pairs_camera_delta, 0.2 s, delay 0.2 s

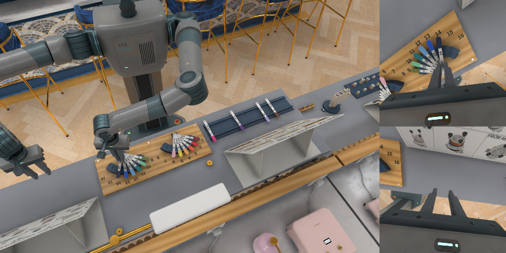R -589 187 1006, -1 54 84, -92 34 -22, 38. L -305 137 1110, -1 54 84, -100 -1 0, 10. Base. Camera 1067, 1 -53 -85

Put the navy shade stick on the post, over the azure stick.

R: position x=+0 y=+0 z=+0 | L: position x=+0 y=+6 z=+10 grip=+10 | base forward=+0 left=+0 turn_left=+0.0
